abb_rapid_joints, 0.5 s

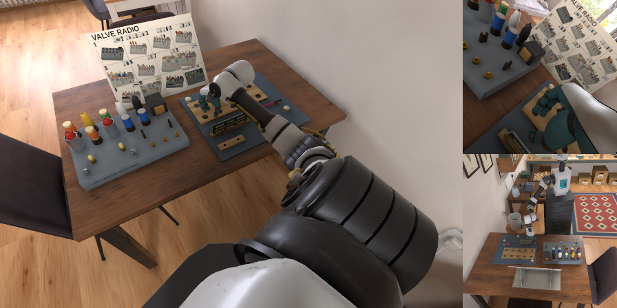R joints 15 44 88 45 -64 -3, 511 -487 114, 2 0 -100, 100 2 2, 29, tips 15 25 125, 23 69 125, 7 68 125, -10 40 66, -22 39 59. Torso joints 356. Base. Head -49 53. Camera 55 -60 698, 37 -46 -81, -75 -66 2
MoveAbsJ [15.3,43.6,87.5,45.0,-63.7,-3.4], vmax, fine, tool0;
g_MoveTo 28.6;
Set_thumb [15.0,25.0,124.8];
Set_index [23.3,68.7,125.4];
Set_middle [6.5,68.5,125.4];
Set_ring [-10.0,40.4,66.2];
Set_little [-21.8,39.4,59.2];
Set_torso [356.3];
Set_base [0.0,0.0,0.0];
Set_head [-48.8,52.6];

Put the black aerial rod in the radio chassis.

MoveAbsJ [15.4,43.4,87.8,44.7,-63.9,-3.2], vmax, fine, tool0;
g_MoveTo 28.1;
Set_thumb [14.9,25.1,124.8];
Set_index [24.0,68.6,125.2];
Set_middle [6.6,68.5,125.3];
Set_ring [-10.0,40.4,66.3];
Set_little [-21.6,39.4,59.2];
Set_base [-35.5,-80.0,2.2];
Set_head [-48.8,52.5];
